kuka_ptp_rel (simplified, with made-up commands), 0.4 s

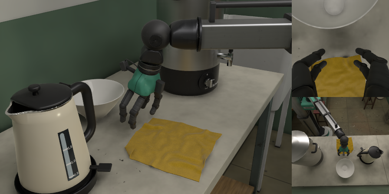R joints 59 188 188 -8 -77 124, 487 -798 46, -1 -26 -97, -100 3 0, 78, tips 19 -47 147, 18 47 147, -18 45 147, -18 -47 147. Torso joints 754. Camera 1111 -345 479, -74 -51 -44, -55 83 -3

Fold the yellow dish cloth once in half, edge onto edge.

PTP_REL {A1 -0.29, A2 -3.0, A3 -3.0, A4 1.25, A5 -1.11, A6 -0.87}
GRIP(68.7)
SET_thumb({thumb_x -0.1, thumb_y 7.3, thumb_z 0.0})
SET_index({index_x 0.0, index_y -7.0, index_z 0.1})
SET_middle({middle_x 0.0, middle_y -7.4, middle_z 0.0})
SET_ring({ring_x 0.0, ring_y 8.0, ring_z -0.1})
